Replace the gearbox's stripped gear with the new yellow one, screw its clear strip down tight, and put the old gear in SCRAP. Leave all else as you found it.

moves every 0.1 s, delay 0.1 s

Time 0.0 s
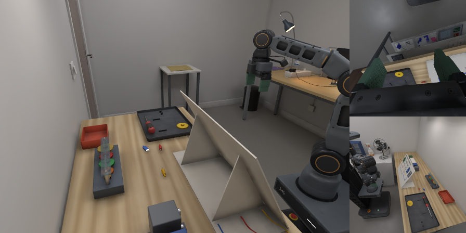C525 R589567468500600501521501402094e654548423

hold
R500499500
R500496500e500496500
R500492500e500491500
R500488500e500487500
R500485500e500484500
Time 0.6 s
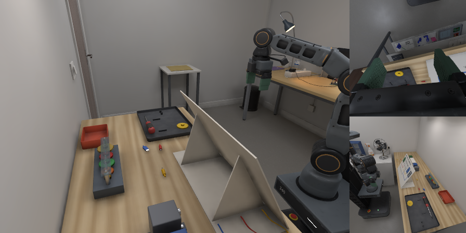C525 R590565468500600501521501402094e654546423

R500481500e500481500
R500478500e499480500
R500475500e498480501
R500475500e498480501
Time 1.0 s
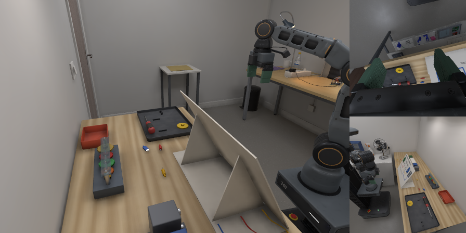C525 R590557468500600501521501402094e653538423

R500479500e500480500
R500481500e500480500
R500481500e500480500
R500480500e500480500
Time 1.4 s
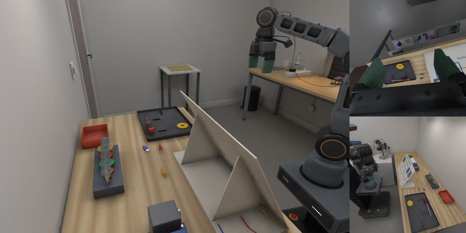C525 R590546468500600501521501402094e653527423

R500481500e500480500
R500480500e500480500
R500480500e500480500
R500481500e500480500
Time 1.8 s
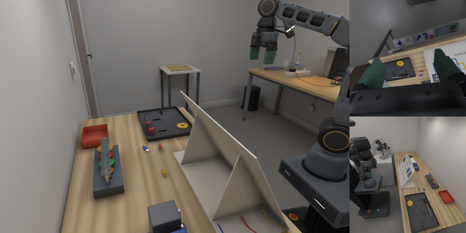C525 R590537468500600501521501402094e653518423

R500480500e500480500
R500480500e500480500
R500481500e500480500
R500481500e500480500
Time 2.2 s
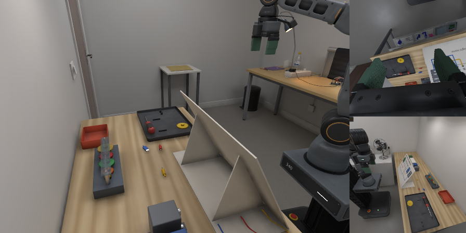C525 R590529468500600501521501402094e653512423

R500479500e500480500
R500479500e500480500
R500481500e500480500
R500481500e500480500
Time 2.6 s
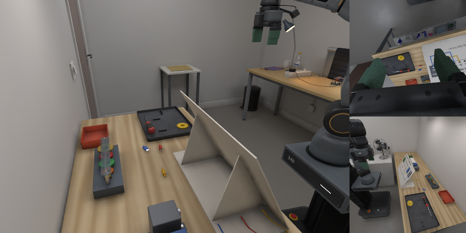C525 R590520468500600501521501402094e653503423

R500479500e500480500
R500480500e500480500
R500480500e500479500
R500479500e500479500
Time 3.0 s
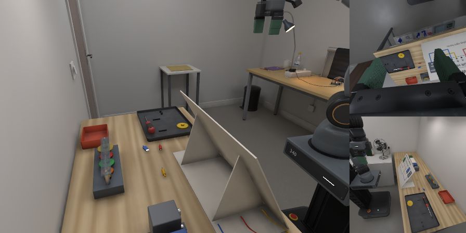C525 R590511468500600501521501402094e653494423

R500480500e500479500
R500481500e500480500
R500480500e500480500
R500479500e500480500
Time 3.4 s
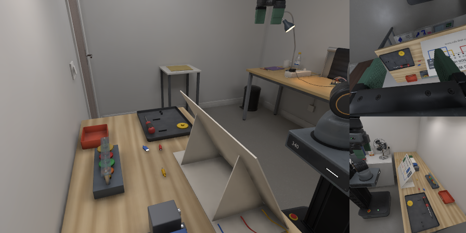C525 R590501468500600501521501402094e653483423

R500479500e500479500
R500480500e500479500
R500483500e501479499
R500486500e502480499
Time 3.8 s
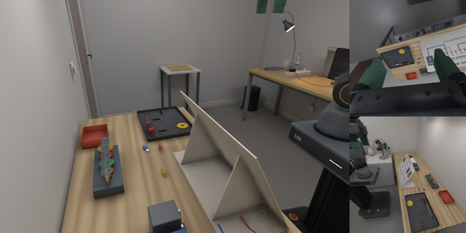C525 R590493468500600501521501402094e653476423

R500490500e501486499
R499494500e500493500
hold
R500499500
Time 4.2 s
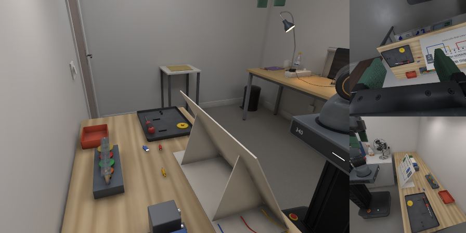C525 R590489468500600501521501402094e654469423

hold
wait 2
B500500499
B501500495
B502500487
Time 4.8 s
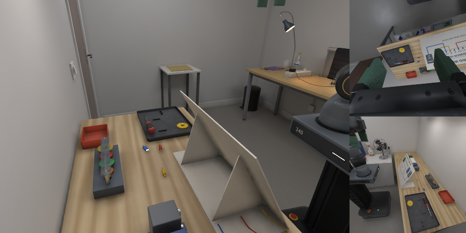C525 R590489468500600501520501402094e654469423

B502500479
B503500471
B504500464
B505500457
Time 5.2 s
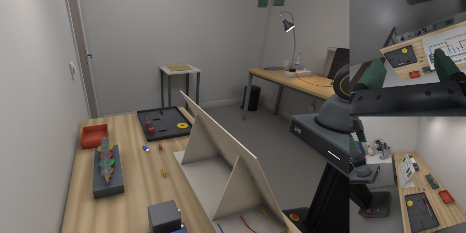C525 R591489472500600501515501401094e653469424

R500500501 B506500450
B507500443
B507500438
B507499434
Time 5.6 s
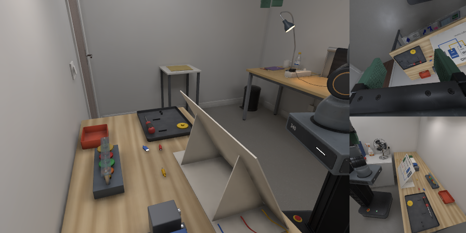C525 R597489483500600501500501400094e650469426

B508499430
B509499425
B509499423
B509499420
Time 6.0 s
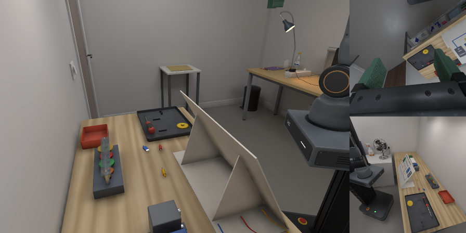C525 R607489497500600501479501402094e647469429

B510499419
B510499418
B509499418
B509499418
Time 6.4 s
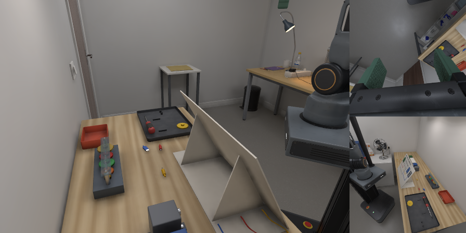C525 R622489510500600501455501410094e644469434

B509499420
B509499422
B509499425
B509499429
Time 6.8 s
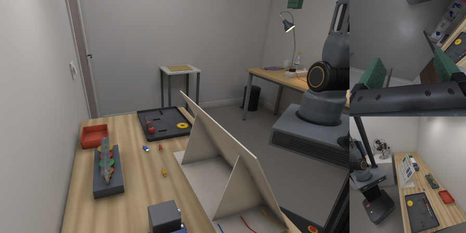C525 R640489518500600501435501424094e643469440

B508499435
B507499440
B506499445
B505499450
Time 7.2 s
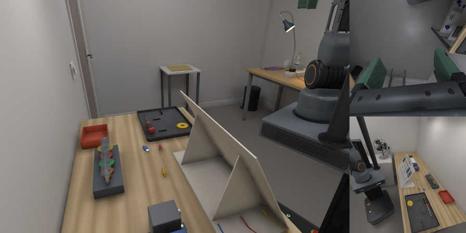C525 R656489522500600501421501439094e643469445

B505499457
B504500464
B503500471
B502500479
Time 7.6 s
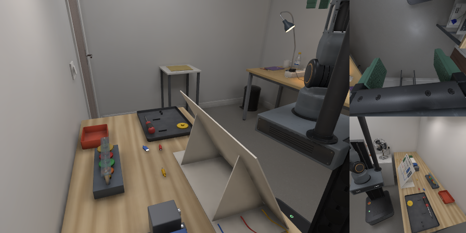C525 R667489522500600501413501451094e644469447

B502500487
R499500500
B501500502
B503500510
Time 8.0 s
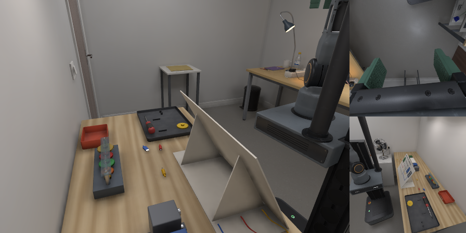C525 R671489522500600501411501455094e644469448

B507500518
B510500526
R499500501 B513500533
B515500541
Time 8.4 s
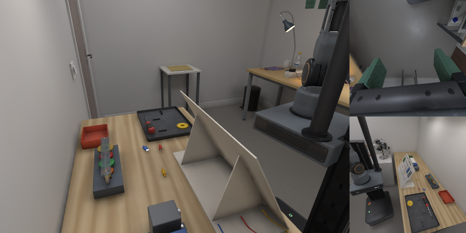C525 R665489525500600501413501451094e642469450

R499500501 B518501548
B520501554
B523501558
B525501564
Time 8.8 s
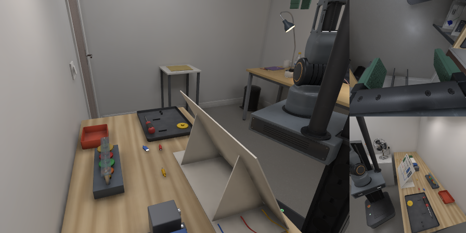C525 R649489533500600501421501439094e636469456

R499500500 B526502569
B529502575
B530502577
B531502580
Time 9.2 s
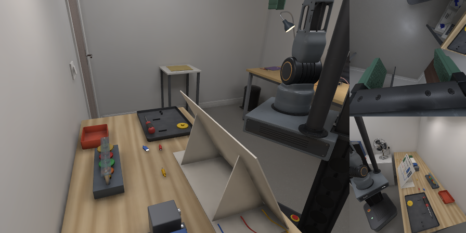C525 R623489540500600501434501425094e626469462

B532503583
B533503585
B533503585
B533503583
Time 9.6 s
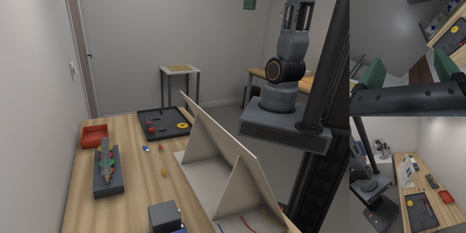C525 R590489542500600501455501411094e612469467

B533503583
R499500500 B532503581
B532503580
B531503576
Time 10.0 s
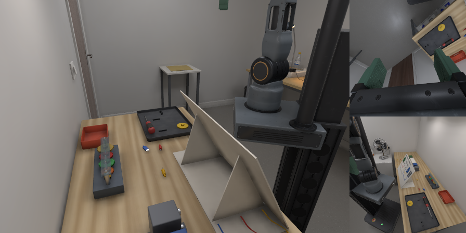C525 R556489535500600501479501402094e597469468

B530503573
B527503568
B526502564
B524502558
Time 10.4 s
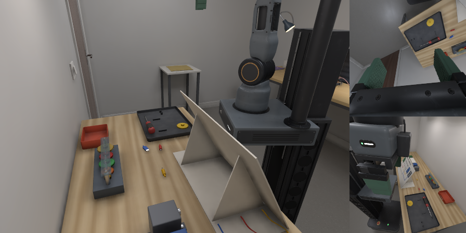C525 R525489520500600501505501400094e580469465

B522502554
B521502550
B518502542
B514501535
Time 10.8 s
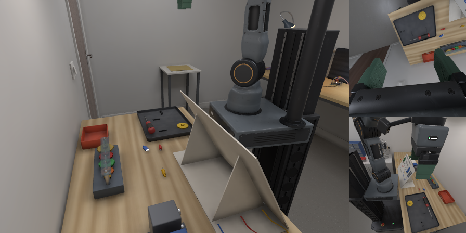C525 R509489508500600501519501402094e573469462

B512501530
R501499501 B509501525
R500500501 B506501518
B503501510
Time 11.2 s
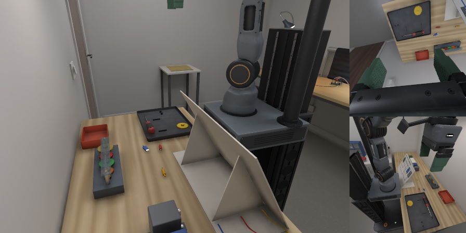C525 R500489499500600501528501404094e568469459

hold
hold
R497505496500504500460 B500500500
R493511492500509500460
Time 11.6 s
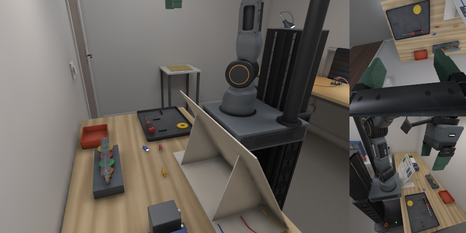C525 R499489498500600501530501405094e567469459

R487521485500516500460
R481531477500524500500
R475540470500531500460
R471546466500536500460
